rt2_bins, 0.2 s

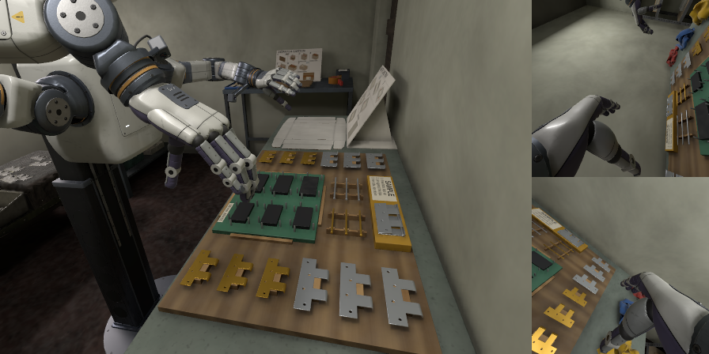R 501 -374 1111, 0 0 -100, 100 0 0, 96, tips 15 -12 123, 21 106 124, 4 106 125, -13 107 122, -28 104 102. L 527 194 1097, 80 -17 -58, -26 77 -58, 96, tips 15 12 123, 21 -106 124, 4 -106 125, -13 -107 122, -28 -104 102. Base. Camera 669 -704 1296, -23 86 -45, 97 22 -6

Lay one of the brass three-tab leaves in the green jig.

0 128 128 128 128 128 128 0 128 128 128 128 128 128 128 128 128 128 128 128 128 128 128 111 151 95 102 193 163 0 128 128 128 128 128 128 128 128 128 128 128 128 128 128 128 128 128 128
